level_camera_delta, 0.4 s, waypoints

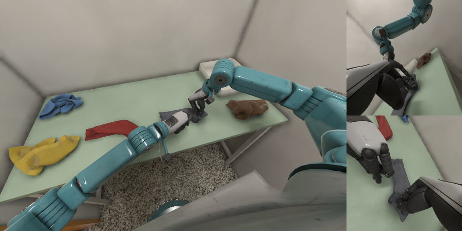R 119 450 366, 24 95 -21, -71 32 63, 0, tips 16 39 125, 22 48 125, 4 48 126. L 59 446 302, 42 81 41, -59 59 -56, 0, tips 22 -44 80, 17 -47 124, 6 -44 75. Base. Head -22 52. Camera 1305, 0 79 61, 100 0 0

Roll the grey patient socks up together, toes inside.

R498500500498499497500t502524490i498488495m501492496 L501500500t500500500i500500500m500500501 B501500500 E501500
